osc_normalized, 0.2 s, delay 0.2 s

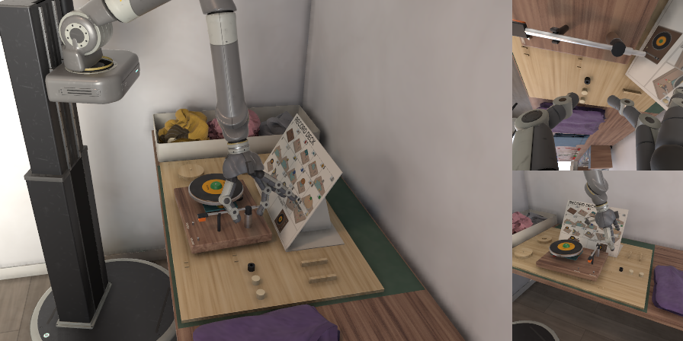R 556 -240 166, 22 -29 -93, 87 49 6, 50, tips 0 -46 176, 30 125 157, 0 28 178, -30 125 157. Base. Camera 602 -1379 959, -3 87 -50, 100 5 3

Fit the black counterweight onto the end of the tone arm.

[0.011, -0.057, -0.043, -0.065, -0.019, -0.260, 0.59, 0.000, 0.007, 0.001, 0.000, 0.000, 0.000, 0.000, -0.006, 0.000, 0.000, 0.000, 0.000, 0.000, 0.000, 0.000]
